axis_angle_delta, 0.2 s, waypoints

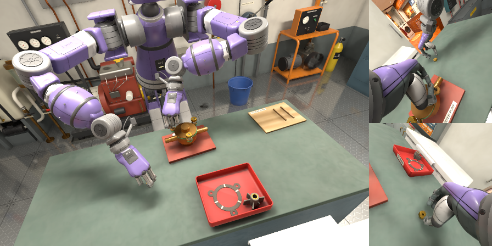R 551 -183 53, 0 0 -100, 89 46 0, 31, tips 15 24 124, 24 69 125, 6 70 125, -10 40 66. L 388 -38 110, 0 0 -100, -87 50 0, 5, tips 18 -32 106, 19 -60 108, 7 -44 65, -10 -42 58. Base. Camera 952 -94 607, -74 14 -66, 28 95 -12

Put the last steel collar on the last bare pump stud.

right position: -0.2 0.2 -0.8; gripper: 3.0; thumb: 0.0 0.0 0.0; index: 0.0 -0.1 0.0; ring: 0.0 0.0 0.0
left position: 0.0 0.0 -0.1; rotation: -0.60 -0.80 0.00 1.6; gripper: 0.0; thumb: 0.0 -0.2 -0.1; index: 0.1 0.4 -0.2; middle: 0.0 0.0 0.0; ring: 0.0 0.0 0.0
base: 0.0 0.0 0.0
